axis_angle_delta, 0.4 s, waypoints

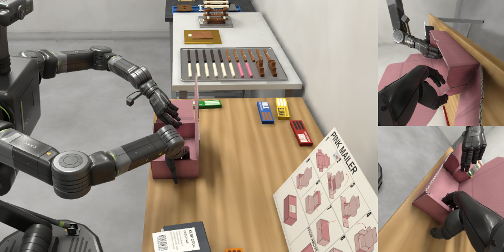R 594 -110 20, 14 -5 -99, 4 100 -4, 66, tips 15 6 124, 21 87 125, 4 87 125, -13 88 121, -28 90 109. L 600 118 83, 77 0 -64, -2 100 -2, 26, tips 15 -26 124, 24 -68 125, 7 -67 125, -10 -41 63, -21 -39 57. Base. Camera 609 -1194 896, 2 84 -54, 100 -3 0

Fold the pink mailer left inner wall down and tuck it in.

right position: -0.1 -0.2 -1.1; rotation: -1.00 0.04 -0.03 1.6; gripper: 6.8; thumb: 0.0 -0.1 0.0; index: 0.2 0.5 0.1; middle: 0.0 0.0 0.0; ring: 0.0 0.0 0.0; little: 0.0 0.0 0.0
left position: -2.0 1.1 4.0; rotation: -0.24 0.95 0.17 12.9; gripper: 2.7; thumb: 0.0 0.0 0.0; middle: 0.0 0.0 0.0; ring: 0.0 0.0 0.3; little: 0.1 0.0 0.2
base: 0.0 0.0 0.0
